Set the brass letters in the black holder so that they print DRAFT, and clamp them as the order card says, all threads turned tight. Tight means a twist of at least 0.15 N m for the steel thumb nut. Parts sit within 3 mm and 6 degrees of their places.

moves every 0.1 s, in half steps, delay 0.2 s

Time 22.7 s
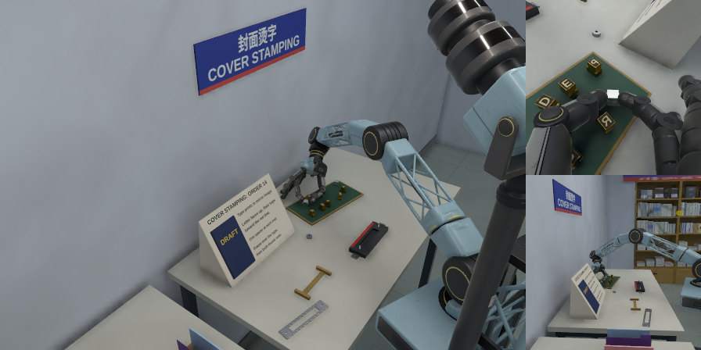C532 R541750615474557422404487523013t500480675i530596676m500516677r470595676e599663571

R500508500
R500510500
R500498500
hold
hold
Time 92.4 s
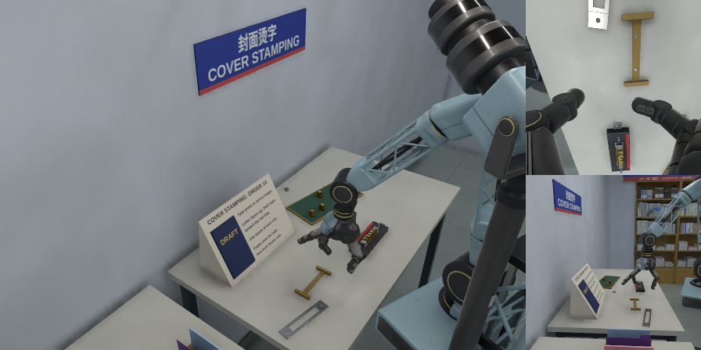C532 R552732504498600504430496571059t500450675i530625657m500532661r470621660e631584467

R444500425497504501500t500510485m500498500
R444500425497504501500t500510490
R444502425497504501500t500508496m500499500
R446508425498504499500t500497505i500499501m500496499r500503497
R449528432t500495504i500501500m500500499r500504496
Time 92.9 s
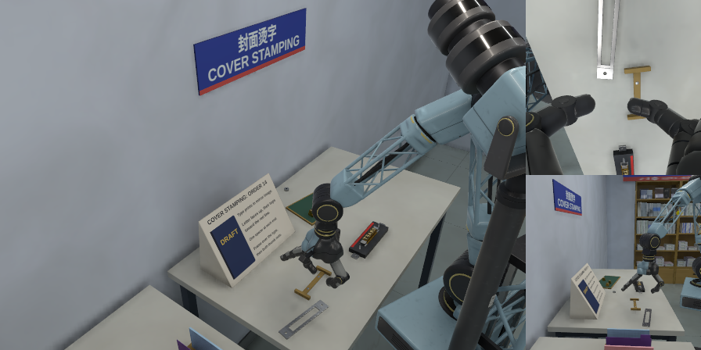C532 R537732484498600503432496574038t500467658i530625657m500528660r470621660e624585472

R455548443499504502500t500498499m500501500
R471560461499504502500t500503496r500504496
R486562478497504501500t500504497
R494552493e454520530
R498536499t500504499
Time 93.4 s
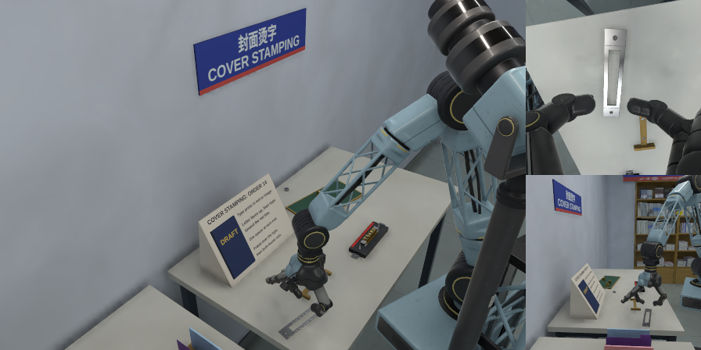C532 R527744470499600502435497576039t500466658i530624657m500528660r470620661e606590481

R502516501t500503499i500500499m500497499
Rt500504499i500497502m500494498r500502498
R500500500t500501500i500501499m500499500r500505495
R500500500i500505496m500502501r500505496
R500502500i500505496r500508493
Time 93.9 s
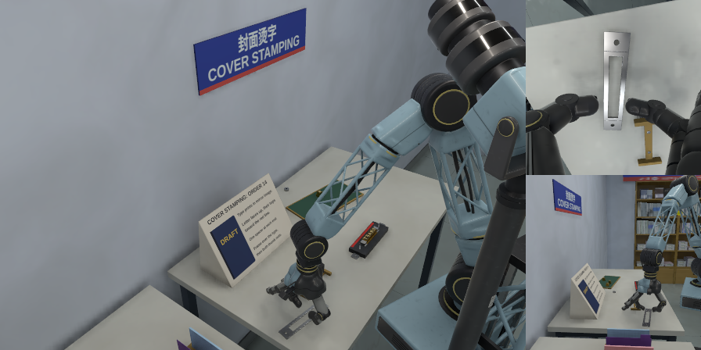C532 R527749470498600502435498576032t500470657i530619662m500525659r470618662e602592483

R500514504i500504496r500505496
R499526506r500503497
R498534505i500502498
R498532504i500504496
R499526502
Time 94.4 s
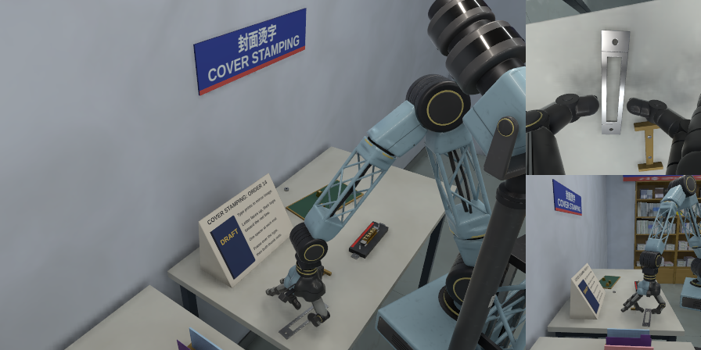C532 R527754471498600502435498576035t500469658i530622660m500528660r470624658e598594485

R502518501
hold
Ri500503498
hold
hold
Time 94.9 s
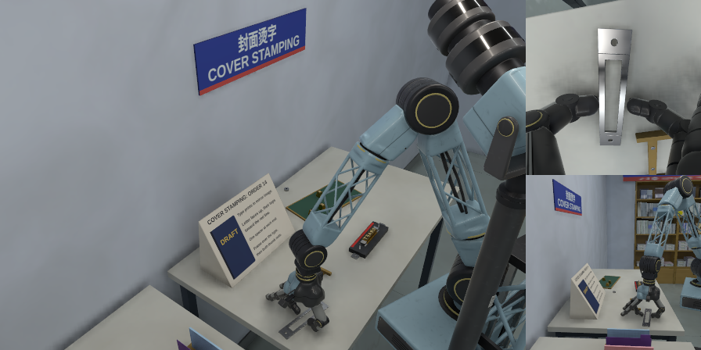C532 R527758471498600502435498576035t500469658i530623659m500528660r470625657e594595486

R500502500
R502504501
R502506501
R502506501e495504511
R499506502e494504513
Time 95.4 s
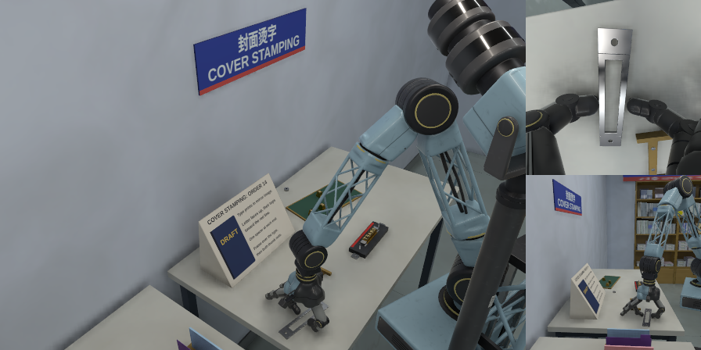C532 R527759471498600502435498576035t500469658i530624657m500528660r470625657e594596486

R500500500t500500501e501498494
hold
R500500500
hold
hold
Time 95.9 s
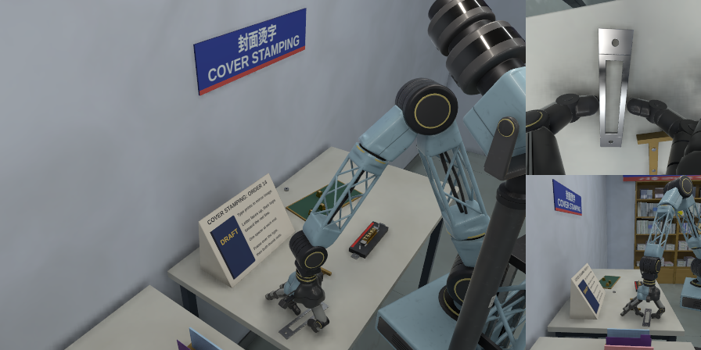C532 R527759471498600502435498576035t500470658i530625657m500528660r470625657e594596486

hold
Rt500503500m500497500
Rt500505500m500495500
Rm500495500
Rt500499500m500495500
Rt500499500m500498499
Rt500502499i500496503m500495498r500496503
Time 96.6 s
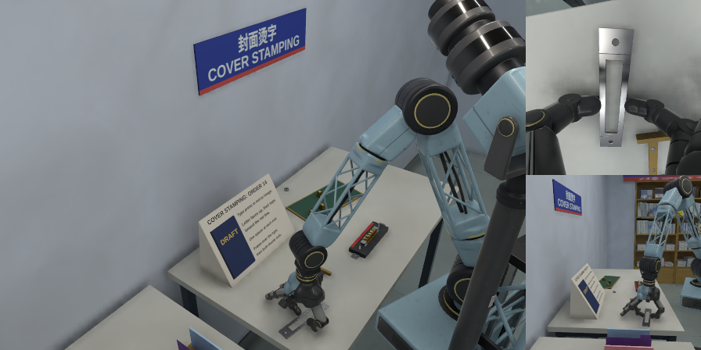C532 R527759471498600502435498576029t500472658i530625657m500524660r470625657e594596486

R502498501i500493506r500493506
R502490501t500504499i500493506m500495498r500492506
R500480500i500493505r500493505
R500470500t500505498i500492506m500494498r500492506
R501452503i500492505m500493498r500493505
R507428510500498500500t500506498i500492505m500492497r500493505
